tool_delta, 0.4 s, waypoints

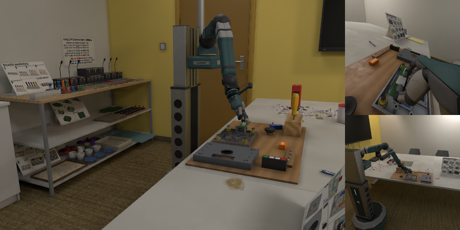R 333 332 1284, 41 88 -25, -42 -6 -90, 13, tips 17 27 107, 17 66 108, 6 45 63. Base. Camera 416, 0 22 97, 100 1 0

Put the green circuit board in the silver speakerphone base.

R503524544500501499487t500506497i501492497m500500500 B500500500
